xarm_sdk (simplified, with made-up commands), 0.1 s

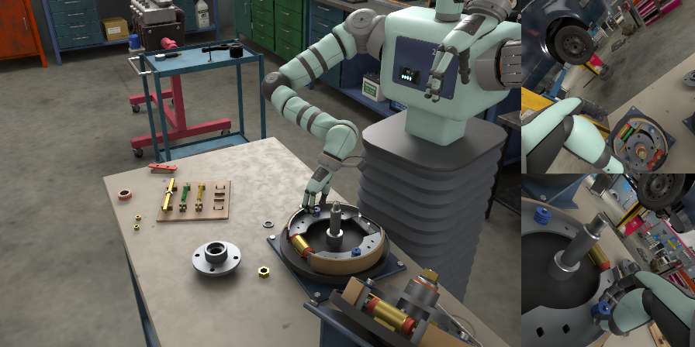R 403 -51 84, 1 -1 -100, 100 0 1, 15, tips 13 27 104, 20 54 105, 6 54 105. L 444 280 528, 0 0 -100, -100 0 0, 81, tips 13 10 103, 18 -89 104, 3 -90 105. Base. Camera 1151 668 814, -53 -68 -51, -77 63 -3
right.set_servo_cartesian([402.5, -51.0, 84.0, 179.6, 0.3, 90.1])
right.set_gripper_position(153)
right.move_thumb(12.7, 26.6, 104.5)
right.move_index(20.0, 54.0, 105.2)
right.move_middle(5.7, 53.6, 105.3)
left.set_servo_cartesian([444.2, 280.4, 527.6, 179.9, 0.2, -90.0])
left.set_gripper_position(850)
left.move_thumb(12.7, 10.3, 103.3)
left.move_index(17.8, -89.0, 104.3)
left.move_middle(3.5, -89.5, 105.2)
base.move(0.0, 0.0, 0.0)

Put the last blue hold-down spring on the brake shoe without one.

right.set_servo_cartesian([402.5, -51.3, 81.2, 179.6, 0.3, 90.1])
right.set_gripper_position(5)
right.move_thumb(13.6, 37.5, 101.2)
right.move_index(19.0, 47.8, 103.4)
right.move_middle(5.5, 48.1, 103.3)
left.set_servo_cartesian([444.1, 280.4, 527.6, 179.9, 0.3, -90.0])
base.move(0.0, -0.1, 0.0)
